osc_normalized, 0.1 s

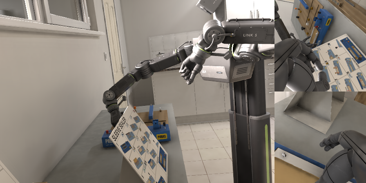R 545 -234 91, -39 11 -91, 47 88 -9, 81, tips 13 -11 103, 20 89 104, 5 89 105, -8 34 56, -18 33 50. L 471 269 367, 57 -2 -82, 34 92 21, 0, tips 15 -31 91, 16 -48 92, 6 -37 62, -8 -34 56, -18 -33 50. Base. Camera 1009 1031 535, -40 -90 -18, -90 42 -13

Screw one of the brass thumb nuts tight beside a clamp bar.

[-0.032, -0.047, 0.033, 0.001, -0.025, 0.023, -0.79, 0.001, 0.047, 0.003, 0.000, -0.044, 0.003, 0.000, -0.029, 0.000, 0.000, 0.000, 0.000, 0.000, 0.000, 0.000, 0.000, 0.000, 0.000, 0.000, 0.000, 0.000, 1.00, 0.000, 0.000, 0.000, 0.000, 0.000, 0.000, 0.000, 0.000, 0.000, 0.000, 0.000, 0.000, 0.000, 0.000, 0.000, 0.000, 0.000, 0.000]
